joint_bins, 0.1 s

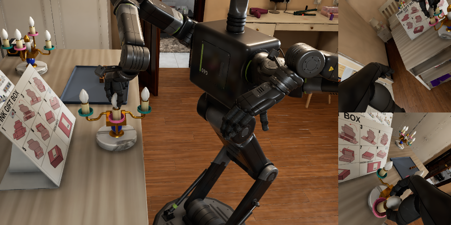R joints 123 4 -119 91 112 -104 159, 418 -72 1106, -2 -4 -100, 5 -100 4, 28, tips 15 24 124, 24 66 125, 6 67 125, -10 43 55, -22 42 51. L joints 69 120 -38 140 117 -64 9, 236 342 1183, 0 0 -100, -94 34 -1, 96, tips 15 12 123, 21 -106 124, 4 -106 125, -13 -107 122, -28 -104 102. Torso joints 356. Base. Camera 800 811 1652, -48 -70 -52, -84 54 5

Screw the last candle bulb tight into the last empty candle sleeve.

130 137 131 146 108 140 103 85 128 127 128 128 128 128 128 129 128 128 128 128 128 128 128 128 128 128 128 128 128 128 255 128 128 128 128 128 128 128 128 128 128 128 128 128 128 128 128 128 128 128
